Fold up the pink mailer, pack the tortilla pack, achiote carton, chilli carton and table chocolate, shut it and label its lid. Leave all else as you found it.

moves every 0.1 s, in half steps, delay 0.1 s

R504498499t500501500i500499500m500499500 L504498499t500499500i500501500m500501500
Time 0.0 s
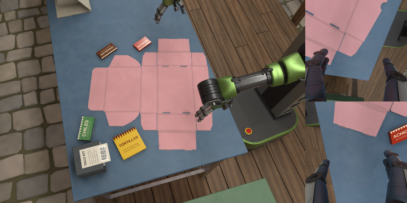C564 R521754494500600500408500461126t500425646i512574647m488574647e586668486 L567753362500600500592500539126t500575645i512426647m488426647e630667372

R524512486503498508500t500509500i500491500m500491500 L506500501500490500500t500491500i500509500m500509500
R556536467509496521500t500512500i500488500m500488500 L513506504500474500500t500488500i500512500m500512500
R589552446515494530500t500511500i500489500m500489500 L517510506500460500500t500489500i500511500m500511500
R612554435518492538500t500510499i500490499m500490499 L522512509500452500500t500489500i500511500m500511500
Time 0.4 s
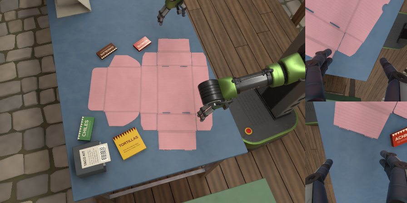C564 R527758490492600504409495459108t500437646i512562647m488562647e598675484 L567754363500600500587500549109t500564646i512438647m488438647e632668372

R621544427516492540500t500511500i500489500m500489500 L524512509500450502500t500499500i500501500m500501500
R624534425512492539500t500511500i500489500m500489500 L524512511500450502500t500493501i500506501m500506501
R624524421508492537500t500512500i500488500m500488500 L522512509500450502500t500497500i500503500m500503500
R624516421503492534500t500511500i500489500m500489500 L520512511500448500500
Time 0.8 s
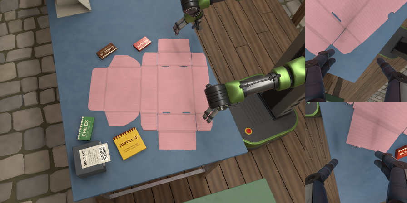C564 R545765478471595511414479454082t500450646i512549647m488549647e627685482 L571756364500600500571500571096t500557646i512444647m488444647e638672372

R623510419501492532500t500511500i500489500m500489500 L520514511500448500500t500498499i500503499m500503499
R621504419496492529500t500512500i500488500m500488500 L522514511502448500500t500494500i500504500m500504500
R621498419494492527500t500512500i500488500m500488500 L522514509502448500500t500484500i500512500m500512500
R622496421489494524500t500512500i500488500m500488500 L522514509500448502500t500496500i500503500m500503500
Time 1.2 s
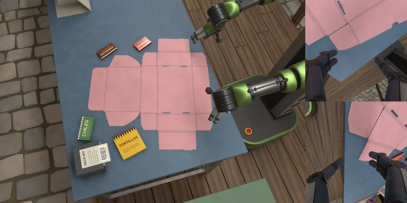C564 R564766465455589510420465451054t500464646i512535647m488535647e649687489 L574759366500600500547500588083t500550646i512450647m488450647e644676373

R621494419487494522500t500512500i500488500m500488500 L520514511500450502500t500505500i500497500m500497500
R621492419485496518500t500504499i500497499m500497499 L520514511500450500500
R621492419482496515500t500512497i500490498m500490498 L520514511500450500500
R619492419479496511500t500503499i500498499m500498499 L520514511500448500500t500502499
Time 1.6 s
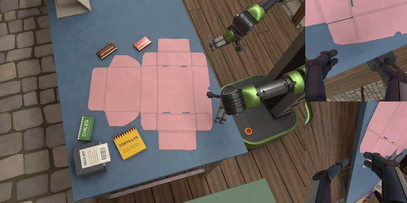C564 R583764451445583503426453452033t500475645i512525646m488525646e657684501 L577761367501600500521500598089t500554646i512447647m488447647e652680374

R619494419477496506500t500510497i500492498m500492498 L520512511500448502500
R619496419474498502500t500498501i500501501m500501501 L522512511500448502500
R621498419473498498500t500504500i500497500m500497500 L522514511500448502500
R621500419473500496500t500497502i500502501m500502501 L522514511500448500500
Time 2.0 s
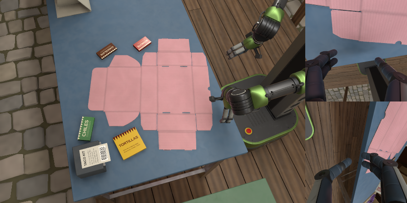C564 R601764438442581492429444457025t500480644i512521646m488521646e653683511 L580763369500600500492500600090t500555645i512447647m488447647e660683376

R621502419473500492500t500497501i500501501m500501501 L520514509500448500500
R622506421472500488500 L520514509500450500500
R598506437476500487500 L518510509500460502500
R563504460 L511506506500474502500
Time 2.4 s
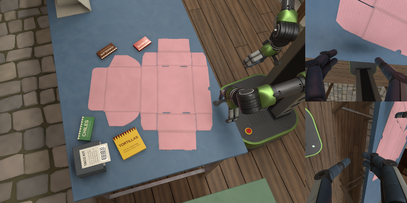C564 R619764426445581480426442466028t500477645i512522647m488522647e645683513 L583766371501600500466500594090t500555645i512447647m488447647e667685379

R531502479
hold
hold
hold
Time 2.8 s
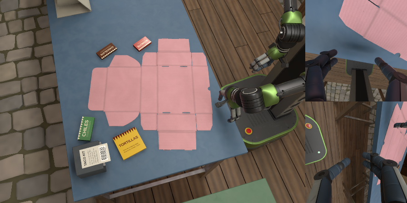C564 R623764423447582478425442468028t500477645i512522647m488522647e644683512 L583766371500600500460500592090t500555645i512447647m488447647e669685379

hold
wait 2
L504498501
hold
hold
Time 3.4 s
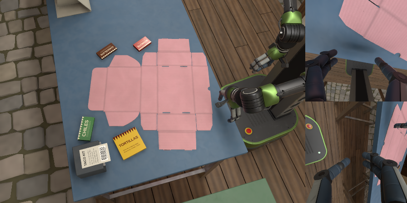C564 R623764423447582478425442468028t500477645i512522647m488522647e644683512 L583766371500600500461500592090t500555645i512447647m488447647e669685379

L502498500
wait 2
B501500499
B507501493
B518502481
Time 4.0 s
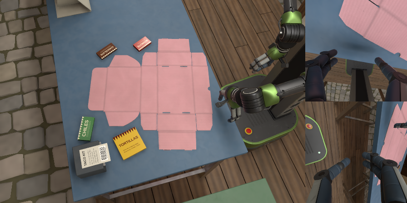C564 R622764423447582478425442468028t500477645i512522647m488522647e644683512 L582766371500600500461500592090t500555645i512447647m488447647e668685379

R500500498 B530503469
R495502497500500498500 B540503458
B547503450
B553504445
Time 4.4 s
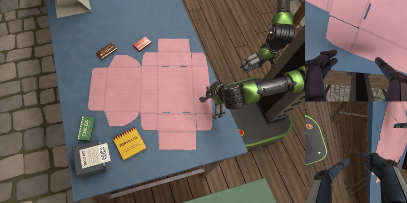C564 R606764423445582484421442478028t500477645i512522647m488522647e638683509 L560766377500600500473500596090t500555645i512447647m488447647e645685374

R498500502 B555504443
B554504443
B550503447
B544503453
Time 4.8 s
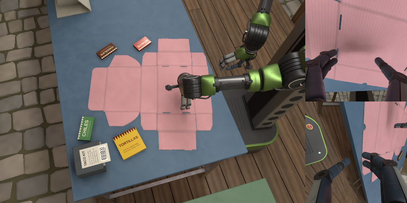C564 R582764426443582494418443491028t500477645i512522647m488522647e628683506 L528766388500600500489500599090t500555645i512447647m488447647e613685371

B535503462
B525502473
B514501486
hold
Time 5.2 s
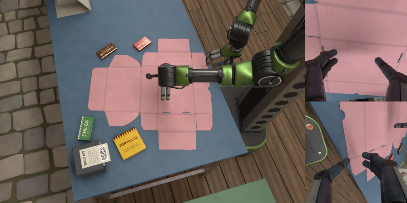C564 R570765430443582499418443499028t500477645i512522647m488522647e624683505 L513766397500600500498500600090t500555645i512447647m488447647e597685372

hold
hold
hold
hold
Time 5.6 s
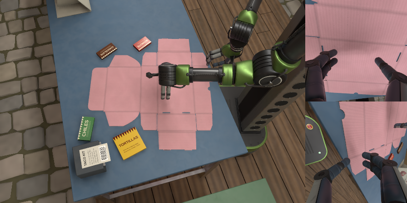C564 R572764430442582499418442498028t500477645i512522647m488522647e624683505 L515766397500600500498500600090t500555645i512447647m488447647e597685372

hold
hold
hold
hold
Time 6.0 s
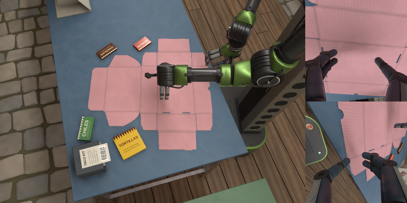C564 R571764430443582499418443498028t500477645i512522647m488522647e624683505 L514766397500600500498500600090t500555645i512447647m488447647e597685372

hold
hold
hold
hold
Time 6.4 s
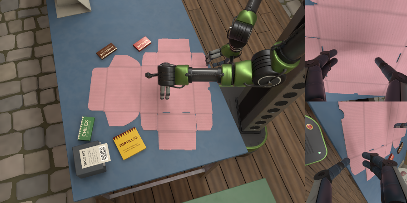C564 R571764430443582499418443498028t500477645i512522647m488522647e624683505 L514766397500600500498500600090t500555645i512447647m488447647e597685372

R502500461 L500500502
R503500425 L499502504
R502500393
R503500386
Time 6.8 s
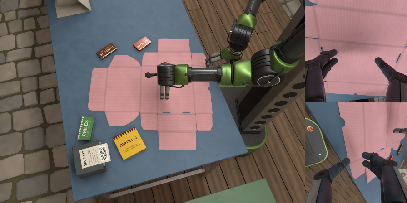C564 R571765421442582499418442498028t500477645i512522647m488522647e619685498 L514766397500600500498500600090t500555645i512447647m488447647e596685372

R503500415
hold
hold
L502498502
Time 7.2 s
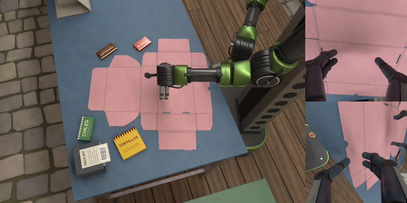C564 R571765411443582499418443498028t500477645i512522647m488522647e615686490 L513767397500600500498500600090t500555645i512447647m488447647e596685372

R502498500
hold
L500502500
R500500502 L502520500
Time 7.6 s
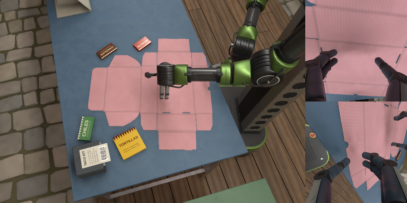C564 R571765411443582499418443498028t500477645i512522647m488522647e615686490 L514767397500600500498500600090t500555645i512447647m488447647e596685372

R501502504 L502538500
L504544499
L502538502
L502532502
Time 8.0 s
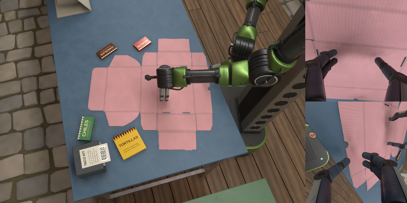C564 R571765411443582499418443498028t500477645i512522647m488522647e615686490 L514773397500600500498500600090t500555645i512447647m488447647e594684372

L502528500
L502520500
hold
hold
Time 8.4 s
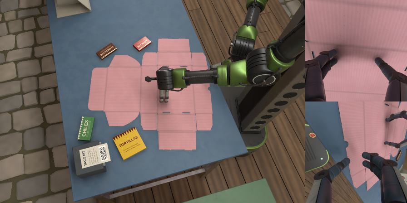C564 R571765411443582499418443498028t500477645i512522647m488522647e615686490 L514775397500600499498501600091t500555645i512447647m488447647e592684373

hold
hold
hold
Lt500500501
hold
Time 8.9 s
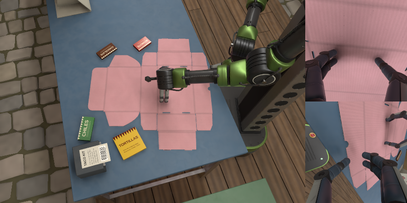C564 R571765411443582499418443498028t500477645i512522647m488522647e615686490 L514775397500600499498501600091t500554645i512447647m488447647e592684373

hold
L502510500502500500500
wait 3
R496524499 L502520498
R491544497 L502528498
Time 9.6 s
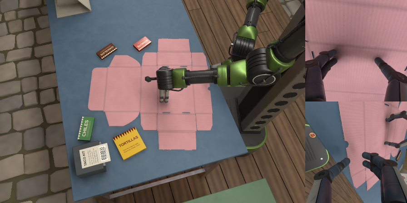C564 R571765411443582499418443498028t500477645i512522647m488522647e615686490 L514775397500600499498501600091t500554646i512447647m488447647e592684373

R490550498 L504530497
R486540500
R484524498
R482512499
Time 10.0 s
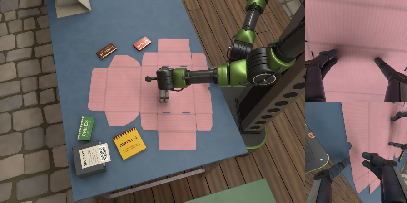C564 R570772411442582499418442498028t500477645i512522647m488522647e615686487 L514775397499600500497500600091t500554646i512446646m488446646e592684373

R482504499
R482502499 Lm500501501
R482500499 Lt500501500
R482500501
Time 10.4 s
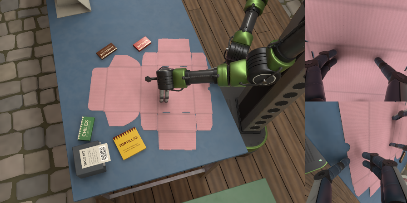C564 R567773411442582499418442498028t500477645i512522647m488522647e614687486 L514775397500600500498500600091t500554646i512446646m488446646e592684373

R484500500
Li500501501
hold
R490504500t500503500 Lm500501501
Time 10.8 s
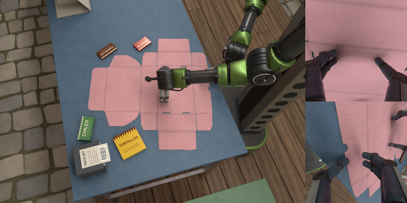C564 R567772411443582499418443498031t500474645i512522647m488522647e614687485 L514775397499600499497501600091t500554645i512446646m488446646e591684373

hold
Rt500504500
R488504500t500505500
R480504499 Lm500502502
R470502501t500505500
R468498501t500506500
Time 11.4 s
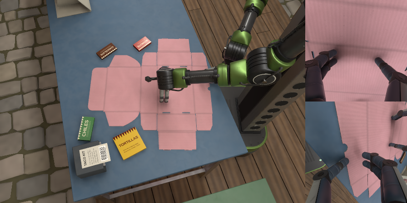C564 R566772411443582499418443498032t500474646i512522647m488522647e614687485 L513775397499600499497501600092t500555645i512446647m488446646e591684373

R473496498t500507500 Lt500500501
R479492497t500509499
R481490497t500511498
R481484497t500514497 Li500502501
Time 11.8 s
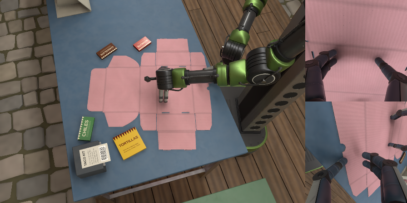C564 R564771411444583499417444498036t500469648i512522647m488522647e614687485 L513775397499600499497501600092t500555646i512446647m488446646e591684373

R481480497t500516497 L510530499t500499501
R481476497t500518496
R481474497t500519495 Lm500503501
R479470495t500521494 Lt500498500i500502500
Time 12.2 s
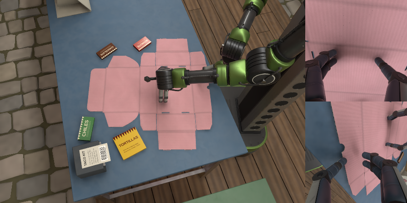C564 R564768411444583499417444498036t500469647i512522647m488522647e615687486 L512775397499600499497501600092t500555646i512446647m488446647e591684373

R477464495t500522494 Lt500494500i500505500m500505500
R469458495t500522494 Lt500492500i500506500m500506500
R463454495t500521494 Lt500493501
R453458495t500520494 Lt500495501i500505501m500505501
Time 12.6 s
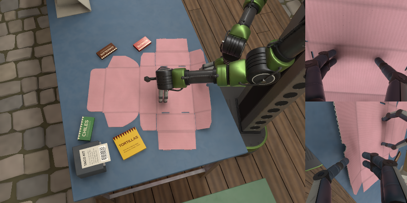C564 R562761411444583499417444498027t500478645i512522647m488522647e615687486 L512775397499600500496500600092t500554645i512445646m488445646e591684373

R446466494 Lt500496501i500504501m500504501
R459478498t500501500 Lt500497501
Rt500488504 Lt500498501i500503501m500503501
Rt500486505 L512528498
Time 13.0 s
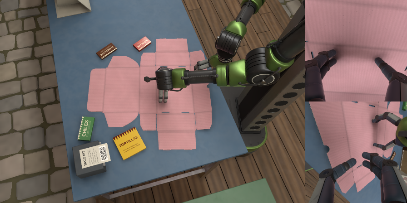C564 R555757411443582499418443498018t500488642i512522647m488522647e614687485 L512775397499600500496500600092t500554645i512446646m488445645e591684373

Rt500489503 Li500502501
Lt500499500m500502501
hold
hold
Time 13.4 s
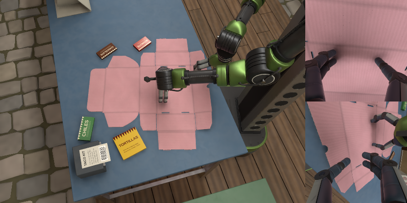C564 R555756411443582499418443498028t500477645i512522647m488522647e615687485 L512775397499600499496501600092t500555645i512446646m488445645e591684373

Lt500499501
R512500500500498500500
R535496503
R555506506500496500500
R568528506
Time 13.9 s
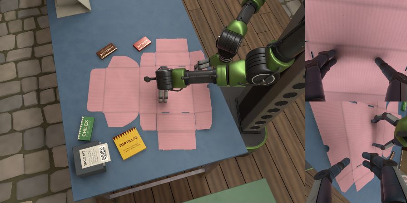C564 R558756411442582498418442498029t500477645i512522647m488522647e616686487 L512775397499600500496500600092t500555645i512446646m488445645e591684373

R561558505
R547586501
R524590500
R506570499
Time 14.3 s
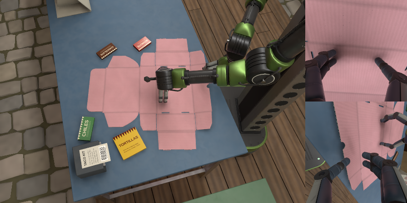C564 R567765412442582498419442497029t500477645i512522647m488522647e615686488 L512775397499600500496500600092t500554645i512445646m488445645e591684373

R480542499
R449516500
R435492498
R439466497
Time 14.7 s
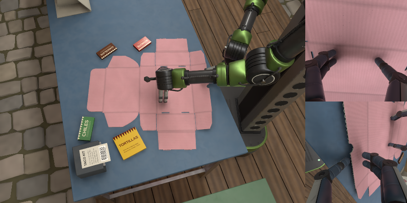C564 R563772411442582498418442497029t500476646i512522647m488522647e614687485 L512775397499600500496500600092t500554645i512445646m488445645e591684373

R443448496
R437438497
R425444497
R412456495t500506499
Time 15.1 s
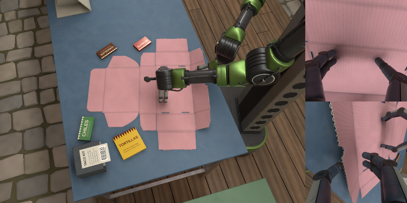C564 R555764411443582497418443497034t500471646i512522647m488522647e614687483 L512775397499600500496500600092t500554645i512446646m488445645e591684373

R404476494t500508499
R404498494t500509498
R410518495t500509498
R422534495t500509498
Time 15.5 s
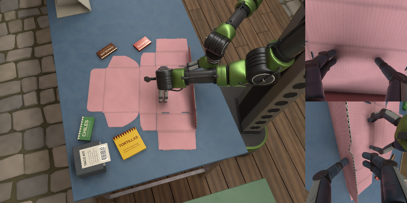C564 R541761411443582497418443497032t500473646i512522647m488522647e609687477 L512775397499600500496500600092t500554645i512446646m488445645e591684373

R437542497t500509498
R451546499t500507499
R461540498
R465536499
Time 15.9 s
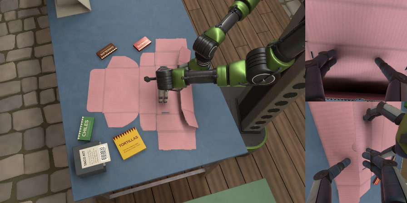C564 R534766410444583498417444497026t500480643i512522647m488522647e605686472 L512775397498600500497500600092t500555645i512445646m488445645e590683373

R480514499t500501502
R496488499t500498504
R520470499t500496504
R547460501t500496504
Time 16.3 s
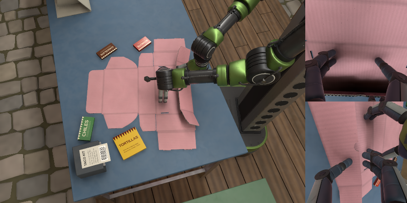C564 R534765410444583497417444497024t500481644i512522647m488522647e606686473 L512775397498600500497500600093t500555645i512445646m488445645e591684373

R567458502t500497502
R571460503t500497501
R557452504t500498500
R535434501t500498500
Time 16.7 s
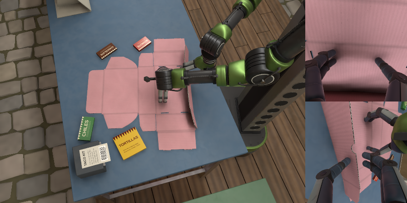C564 R543759411443582498418443497028t500477647i512522647m488522647e611687480 L512775397499600500497500600093t500555645i512445646m488445645e591684373

R514432500
R504452499t500500499
Rt500501499
Rt500501499
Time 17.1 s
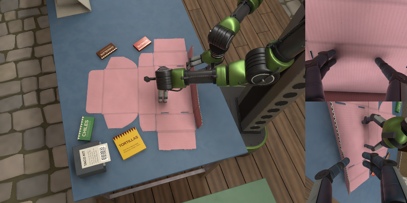C564 R546749411442582497418442497029t500476646i512522647m488522647e613687482 L512775397499600500497500600093t500555645i512445646m488445645e591684373

hold
hold
hold
R515494520498486502500
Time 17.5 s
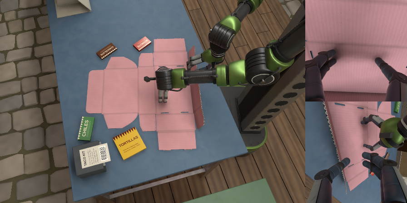C564 R546749411442582497418442497029t500477646i512522647m488522647e613687482 L512775397499600500497500600093t500555645i512445646m488445645e591684373

R532488540495472505500
R547492558493460505500
R552500565491456507500
R553514567493454507500
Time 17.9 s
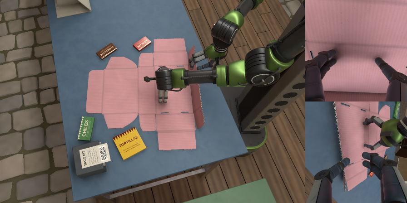C564 R551747416442580487421441487029t500477646i512522647m488522647e621686493 L512775397499600500497500600093t500555645i512445646m488445645e591684373

R548524566493454509500
R544534564495452509500
R538540565497452509500
R532544566497452509500
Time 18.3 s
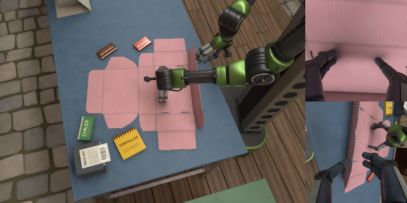C564 R559751426444577469429436469029t500477646i512522647m488522647e633681505 L512775397499600500497500600093t500555645i512445646m488445645e591684373

R524546567497452509500
R516548568499452506500
R508548570499454506500
R499548571499454506500
